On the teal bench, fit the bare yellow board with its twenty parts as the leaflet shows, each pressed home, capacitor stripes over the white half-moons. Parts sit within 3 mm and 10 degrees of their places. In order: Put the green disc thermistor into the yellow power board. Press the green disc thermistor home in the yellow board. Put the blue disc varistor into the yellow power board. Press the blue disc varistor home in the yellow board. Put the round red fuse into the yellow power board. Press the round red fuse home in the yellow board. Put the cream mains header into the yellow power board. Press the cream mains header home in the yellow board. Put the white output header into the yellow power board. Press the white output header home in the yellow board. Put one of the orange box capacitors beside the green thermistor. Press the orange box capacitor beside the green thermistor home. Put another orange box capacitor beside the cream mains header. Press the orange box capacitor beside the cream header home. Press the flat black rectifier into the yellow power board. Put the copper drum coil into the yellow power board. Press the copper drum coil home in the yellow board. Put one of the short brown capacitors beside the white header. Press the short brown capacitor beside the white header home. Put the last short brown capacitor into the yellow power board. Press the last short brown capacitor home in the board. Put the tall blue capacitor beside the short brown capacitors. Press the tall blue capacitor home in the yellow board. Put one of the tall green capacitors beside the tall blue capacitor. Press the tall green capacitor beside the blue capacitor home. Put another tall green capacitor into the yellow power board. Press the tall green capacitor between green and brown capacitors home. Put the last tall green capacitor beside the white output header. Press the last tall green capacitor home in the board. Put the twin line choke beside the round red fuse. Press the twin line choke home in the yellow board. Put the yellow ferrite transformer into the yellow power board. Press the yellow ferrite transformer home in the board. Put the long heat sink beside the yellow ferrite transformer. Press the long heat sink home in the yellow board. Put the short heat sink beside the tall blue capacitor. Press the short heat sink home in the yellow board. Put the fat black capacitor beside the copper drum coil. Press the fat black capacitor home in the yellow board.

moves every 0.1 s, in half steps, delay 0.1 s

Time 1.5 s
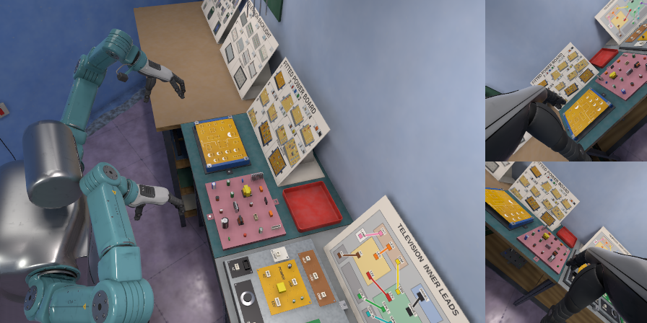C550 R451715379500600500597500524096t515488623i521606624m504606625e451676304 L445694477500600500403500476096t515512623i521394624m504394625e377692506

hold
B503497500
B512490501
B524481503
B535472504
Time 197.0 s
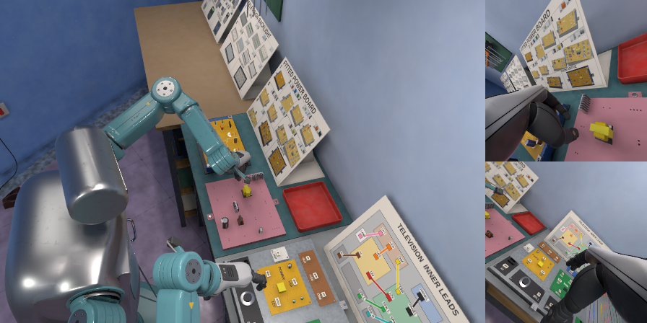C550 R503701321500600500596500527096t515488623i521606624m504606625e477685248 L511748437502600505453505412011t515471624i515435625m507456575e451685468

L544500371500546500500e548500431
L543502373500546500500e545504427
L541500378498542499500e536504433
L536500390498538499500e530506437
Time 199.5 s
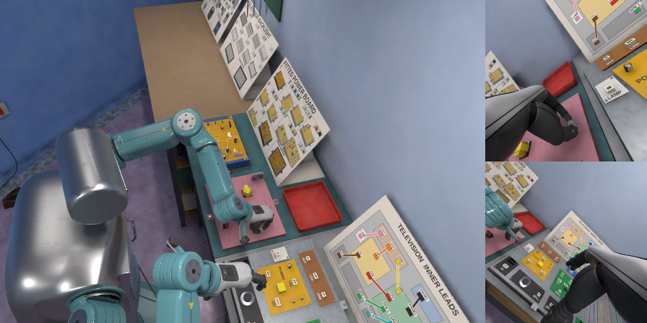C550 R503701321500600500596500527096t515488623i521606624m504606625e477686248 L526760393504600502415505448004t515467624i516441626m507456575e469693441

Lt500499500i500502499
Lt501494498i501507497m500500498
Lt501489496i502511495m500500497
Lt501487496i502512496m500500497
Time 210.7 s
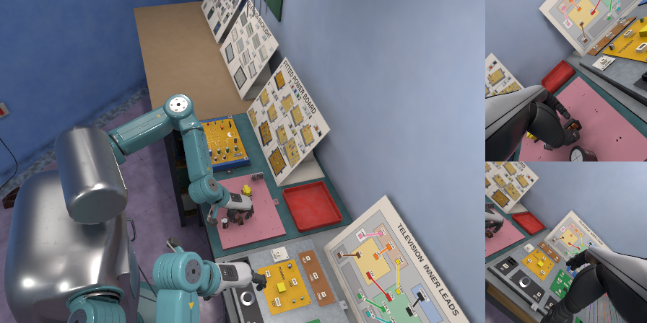C550 R503701321500600500596500527096t515488623i521606624m504606625e477685248 L510759402504600501405505469014t515474625i515433625m506456574e460697461

hold
Lt500496500i500503500
Lt500494500i500505500
Lt500494500i500505500
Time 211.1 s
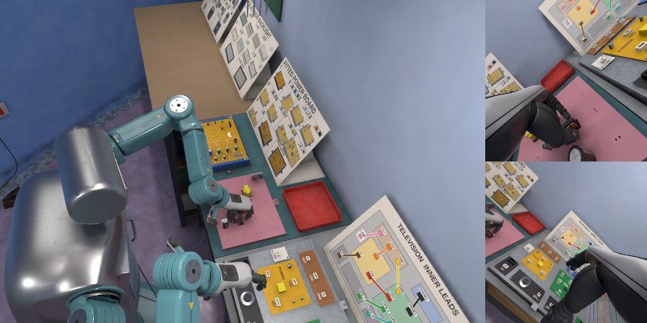C550 R503701321500600500596500527096t515488623i521606624m504606625e477685248 L510760402504600501405505469012t515472625i515434625m506456574e460697461

Lt500495500i500505500
Lt500495500i501505500
Lt500499500i500503500
Lt501494498i501505498m500500499
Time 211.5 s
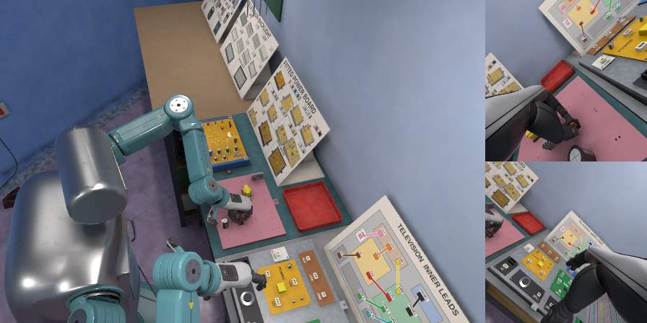C550 R503701321500600500596500527096t515488623i521606624m504606625e477685248 L510760402504600501405505469005t515468625i516439626m506456574e460697461

Lt501488496i502511496m500500497
L500500500t502484494i503514494
L500492500t501485495i502514495m500500497
L500482500t501485495i502514495m500500497
L500466500m500500497
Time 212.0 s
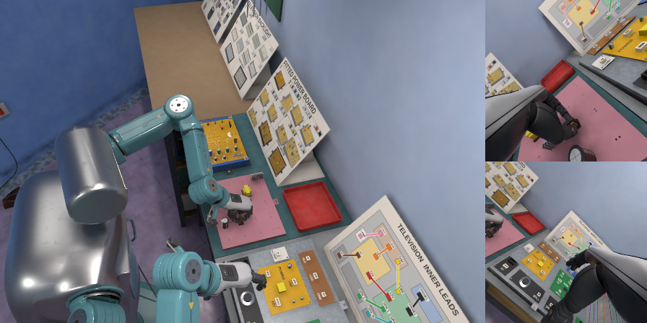C550 R503701321500600500596500527096t515488623i521606624m504606625e477685248 L510759402504600501405505469003t515466624i516440625m506456571e460697461

L500458500m500500497
L500468500
Lm500500497
hold
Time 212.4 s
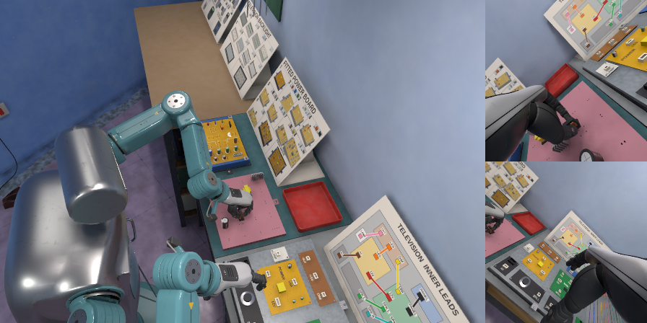C550 R503701321500600500596500527096t515488623i521606624m504606625e477685248 L510752402505600501405505469003t515466624i516440625m507456568e459693462

hold
L497484514t502485495m500500497
L493470534
L483468569e448482559
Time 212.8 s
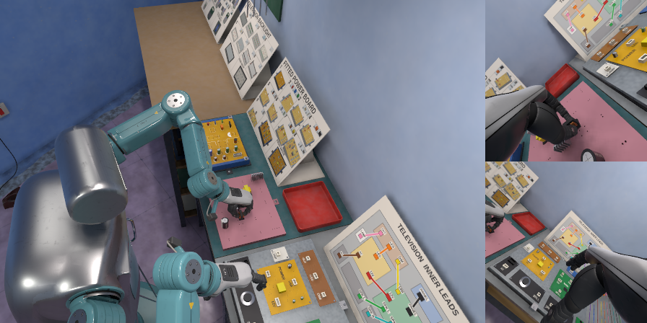C550 R503701321500600500596500527096t515488623i521606624m504606625e477685248 L510751403504600501405505469003t515466624i516440625m507456565e458693462

L473478599e424492579
L469486619e405506589
L466494626e391516587
L465500628e386520574
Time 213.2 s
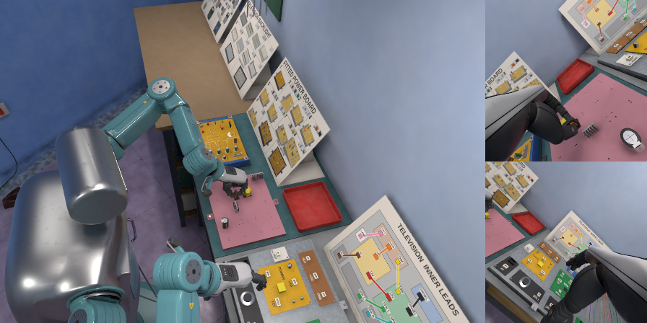C550 R503701321500600500596500527096t515488623i521606624m504606625e477686248 L505746421505600501405505469003t515466624i516440625m507456563e443692477

L465500628e382524562
L465500628e380530551
L465500628499498502500e386532536
L465500628e391530525
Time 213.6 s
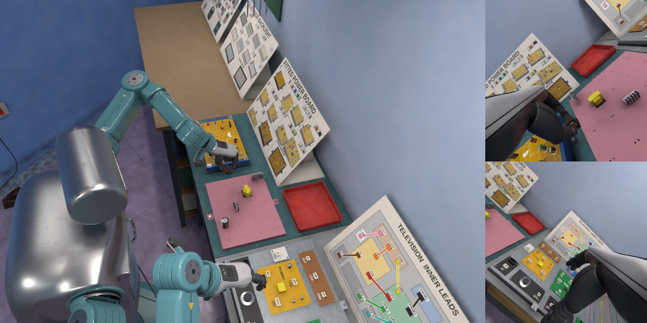C550 R503701321500600500596500527096t515488623i521606624m504606625e477686248 L497746448505600501405505470003t515466624i516440625m507456563e418697491

L465500628
L467500629
L467500629
L466500626
